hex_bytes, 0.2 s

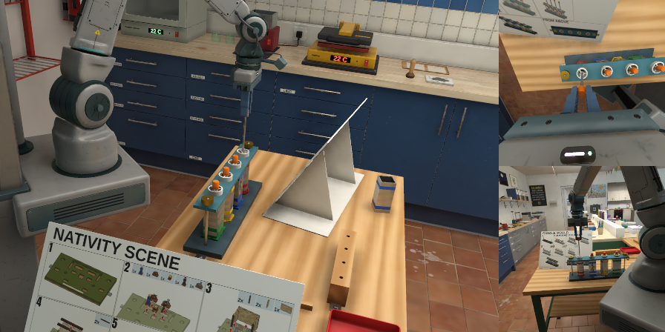R 25 446 1225, 1 100 1, -27 1 -96, 14. Base. Camera 714, 3 45 89, 100 -8 0

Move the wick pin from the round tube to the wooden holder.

83883866D800800800F51800800800
